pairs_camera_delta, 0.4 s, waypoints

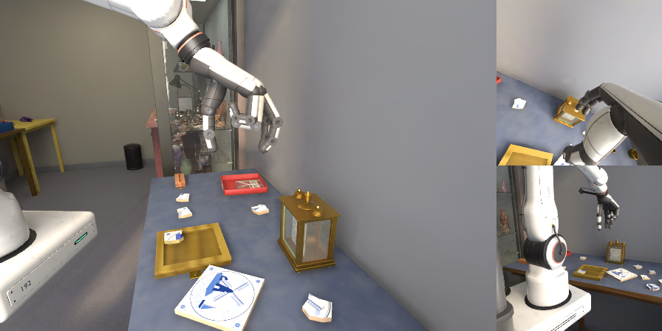R -21 -48 566, 0 96 30, 100 -2 7, 90, tips 21 11 177, 34 122 178, 9 122 178, -14 57 94, -30 55 85. Base. Camera 398, -1 -96 -30

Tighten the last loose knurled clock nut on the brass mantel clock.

done
